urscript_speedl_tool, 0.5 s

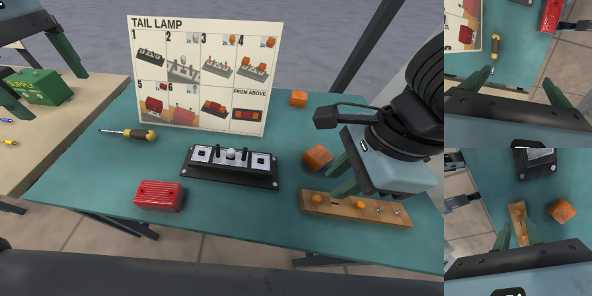R 213 272 130, 0 100 1, 16 -1 99, 31. L -281 148 242, 0 100 0, -15 0 -99, 110. Base. Head 4 52. Camera 383, 0 79 62, 100 0 0

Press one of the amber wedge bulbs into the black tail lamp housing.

speedl(in_tool([-0.002, 0.000, 0.084, 0.00, 0.00, 0.00]), a=5) # right
rq_move(184) # right
speedl(in_tool([0.000, 0.000, 0.000, 0.00, 0.00, 0.00]), a=5) # left
rq_move(0) # left
set_base([0.000, 0.000, 0.000])
set_head([0.00, 0.00])
